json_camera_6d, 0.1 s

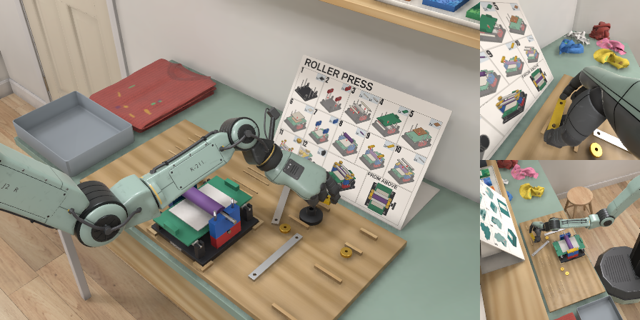R 182 75 1303, 33 46 83, 79 34 -51, 49, tips 19 8 148, 19 100 150, 8 54 76, -13 51 68. Base. Camera 965, -4 -78 -62
{"arm": {"position": [0.182, 0.075, 1.303], "rotation": [0.509, -0.824, 0.250, 0.794, 0.336, -0.506], "gripper": 0.049, "thumb": [0.019, 0.008, 0.148], "index": [0.019, 0.100, 0.150], "middle": [0.008, 0.054, 0.076], "ring": [-0.013, 0.051, 0.068]}, "base": [0.000, 0.000, 0.000]}

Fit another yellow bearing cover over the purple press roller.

{"arm": {"position": [0.158, 0.071, 1.285], "rotation": [0.392, -0.868, 0.305, 0.879, 0.256, -0.402], "gripper": 0.034, "thumb": [0.020, 0.023, 0.148], "index": [0.020, 0.086, 0.149], "middle": [0.008, 0.053, 0.076], "ring": [-0.013, 0.050, 0.068]}, "base": [0.000, 0.000, 0.000]}
